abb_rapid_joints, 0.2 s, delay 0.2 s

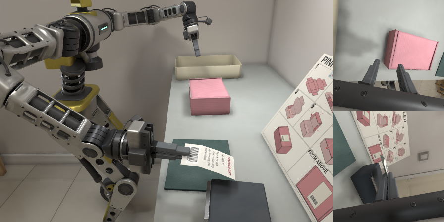R joints 71 103 -115 107 -77 -41 73, 417 -541 913, 99 -14 -7, 7 -1 100, 0. L joints 87 52 -80 104 93 -77 51, 483 172 959, 20 -31 -93, -3 -95 31, 40. Torso joints 362. Base. Camera 424 -977 1230, -8 89 -44, 100 6 -6
T_ROB_R: MoveAbsJ [71.5,103.0,-115.0,106.8,-76.5,-40.6,72.9], vmax, fine, tool0;
T_ROB_R: g_MoveTo 0.0;
T_ROB_L: MoveAbsJ [87.5,52.3,-79.8,103.6,92.6,-76.6,51.0], vmax, fine, tool0;
T_ROB_L: g_MoveTo 40.2;
Set_torso [362.3];
Set_base [0.0,0.0,0.0];

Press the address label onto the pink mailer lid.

T_ROB_R: MoveAbsJ [69.0,95.6,-113.7,122.6,-56.9,-50.1,47.2], vmax, fine, tool0;
Set_base [-0.2,0.0,0.0];
